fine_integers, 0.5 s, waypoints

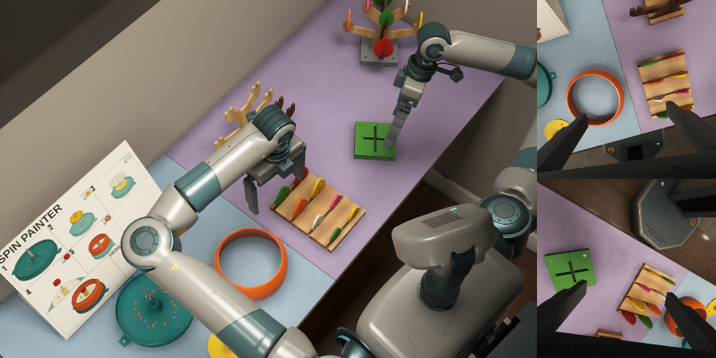R 473 -374 230, -2 34 -94, -47 83 31, 128. L 523 -19 262, 0 0 -100, 0 -100 0, 128. Camera -81 495 1636, 40 -33 -86, -67 -75 -3
47287,-37424,23037,-7341,29399,5219,12800,52255,-1932,26191,31412,-1,-16,12800

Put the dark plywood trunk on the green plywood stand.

51923,-33413,29894,-12910,28519,613,12800,52241,-1948,26200,31415,1,-6,12800
